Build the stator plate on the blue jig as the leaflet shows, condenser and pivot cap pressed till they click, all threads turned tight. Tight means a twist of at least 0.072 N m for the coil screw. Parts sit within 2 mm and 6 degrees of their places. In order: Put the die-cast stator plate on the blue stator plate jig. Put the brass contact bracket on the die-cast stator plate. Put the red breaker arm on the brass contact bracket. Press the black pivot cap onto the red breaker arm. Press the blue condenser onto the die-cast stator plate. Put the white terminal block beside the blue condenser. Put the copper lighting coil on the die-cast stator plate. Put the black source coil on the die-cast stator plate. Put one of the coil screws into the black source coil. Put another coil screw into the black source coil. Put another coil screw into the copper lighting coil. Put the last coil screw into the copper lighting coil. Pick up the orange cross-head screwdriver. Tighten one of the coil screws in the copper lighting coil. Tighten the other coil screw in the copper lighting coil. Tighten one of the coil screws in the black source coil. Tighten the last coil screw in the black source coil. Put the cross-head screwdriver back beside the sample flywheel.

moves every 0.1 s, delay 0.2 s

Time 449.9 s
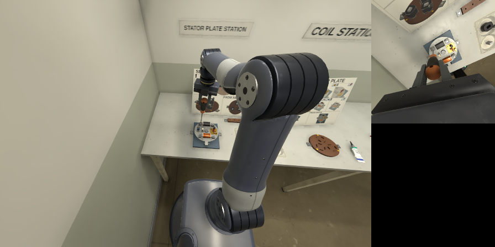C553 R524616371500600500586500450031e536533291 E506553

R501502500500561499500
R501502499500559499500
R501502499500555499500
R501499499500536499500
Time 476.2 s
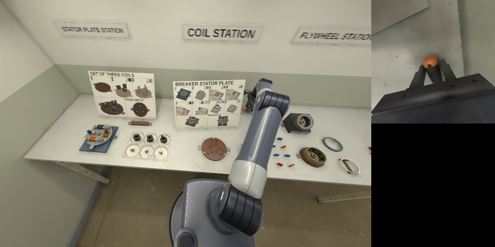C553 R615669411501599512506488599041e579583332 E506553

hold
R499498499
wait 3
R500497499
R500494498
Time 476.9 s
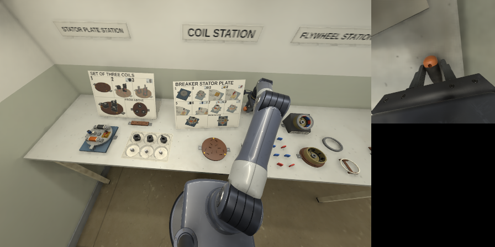C553 R615668411500599512506488599041e579583332 E506553

R500488498
R500483497
R499478495
R499476491
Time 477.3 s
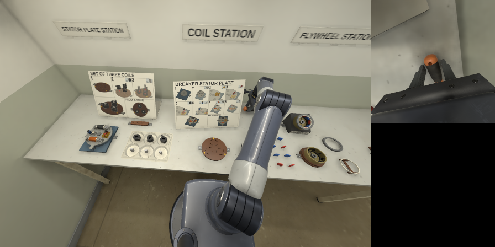C553 R615663410501599512506488599041e578580331 E506553

R499473485
R499471479500500499500
R498472473501502499500
R498473466502504498529
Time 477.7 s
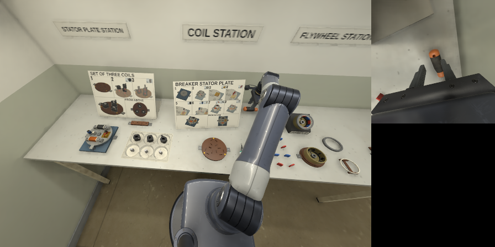C553 R614651403502599513506487599041e577569325 E506553

R497476460504506497500
R496478455506508496500
R496481452507510495500
R496483452507510495500
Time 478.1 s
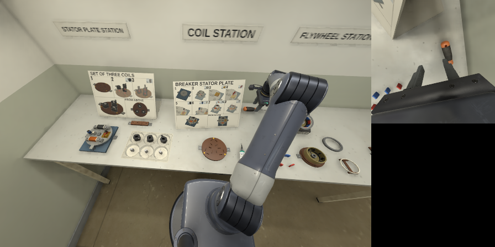C553 R613643388507598518514481597059e571550310 E506553

R496485456506510496500
R497487463505508497500
R498491474503505498500
R499494483502504499500
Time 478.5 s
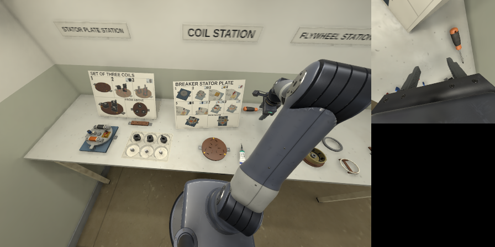C553 R612636370516595527526470592070e564537293 E506553

R499498492
hold
hold
hold
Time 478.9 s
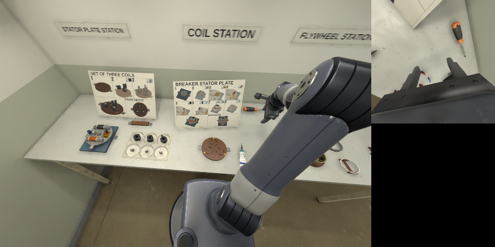C553 R611635365518594528529468590070e562535289 E506553

hold
hold
hold
hold
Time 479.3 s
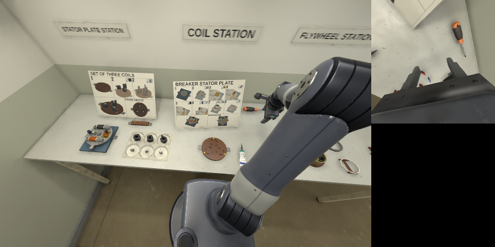C553 R611635365518594528529468590070e562535289 E506553

hold
hold
hold
hold
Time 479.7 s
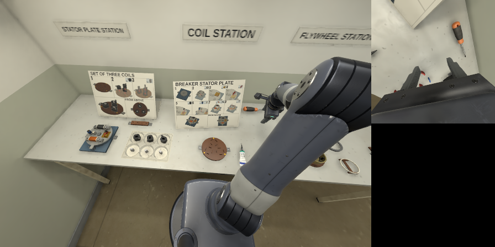C553 R611635365518594528529468590070e562535289 E506553

done
